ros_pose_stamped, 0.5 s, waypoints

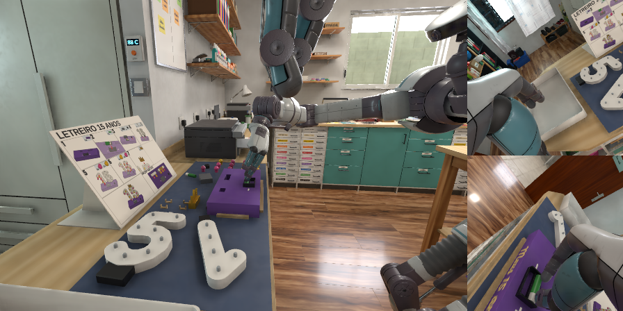R 725 8 92, 35 3 -94, -1 100 3, 5, tips 21 40 153, 23 77 155, 9 55 93. L 596 546 369, 0 0 -100, -100 0 0, 119, tips 21 14 152, 30 -130 154, 6 -130 154. Base. Camera 683 716 354, 12 -96 -27, -99 -13 0
right_pose: {position: {x: 0.7246, y: 0.0075, z: 0.0922}, orientation: {x: 0.000, y: 0.984, z: 0.016, w: 0.178}}
right_gripper: {position: 0.0049}
right_thumb: {thumb_x: 0.0209, thumb_y: 0.0403, thumb_z: 0.1532}
right_index: {index_x: 0.0235, index_y: 0.0766, index_z: 0.1553}
right_middle: {middle_x: 0.0088, middle_y: 0.0546, middle_z: 0.0925}
left_pose: {position: {x: 0.5962, y: 0.5461, z: 0.3687}, orientation: {x: -0.707, y: 0.707, z: 0.000, w: 0.002}}
left_gripper: {position: 0.1190}
left_thumb: {thumb_x: 0.0214, thumb_y: 0.0135, thumb_z: 0.1519}
left_index: {index_x: 0.0299, index_y: -0.1296, index_z: 0.1536}
left_middle: {middle_x: 0.0058, middle_y: -0.1301, middle_z: 0.1545}
base: {forward: 0.0000, left: 0.0000, turn_left: 0.000}

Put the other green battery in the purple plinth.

right_pose: {position: {x: 0.7256, y: 0.0086, z: 0.1032}, orientation: {x: -0.004, y: 0.984, z: 0.020, w: 0.177}}
right_gripper: {position: 0.0060}
right_thumb: {thumb_x: 0.0216, thumb_y: 0.0398, thumb_z: 0.1535}
right_index: {index_x: 0.0233, index_y: 0.0765, index_z: 0.1545}
right_middle: {middle_x: 0.0088, middle_y: 0.0546, middle_z: 0.0926}
left_pose: {position: {x: 0.5962, y: 0.5462, z: 0.3693}, orientation: {x: -0.707, y: 0.707, z: 0.000, w: 0.000}}
base: {forward: -0.0001, left: -0.0001, turn_left: 0.000}
